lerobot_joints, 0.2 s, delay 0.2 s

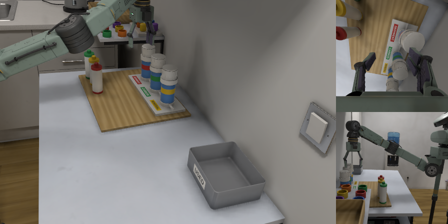R joints 16 113 -79 58 -75 111 -66, 806 162 218, 0 0 -100, 92 39 0, 82. Torso joints 612. Base. Camera 570 -1034 652, 26 81 -53, 96 -26 8
{"j1.pos": 15.9, "j2.pos": 113.1, "j3.pos": -79.0, "j4.pos": 57.5, "j5.pos": -75.5, "j6.pos": 111.0, "j7.pos": -66.2, "grip.pos": 68, "t1.pos": 611.5, "forward.pos": 0.0, "left.pos": 0.0, "turn_left.pos": 0.0}

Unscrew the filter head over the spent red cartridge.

{"j1.pos": 16.0, "j2.pos": 113.2, "j3.pos": -78.8, "j4.pos": 57.9, "j5.pos": -75.4, "j6.pos": 111.0, "j7.pos": -65.9, "grip.pos": 68, "t1.pos": 611.6, "forward.pos": 66.8, "left.pos": -3.5, "turn_left.pos": 3.2}
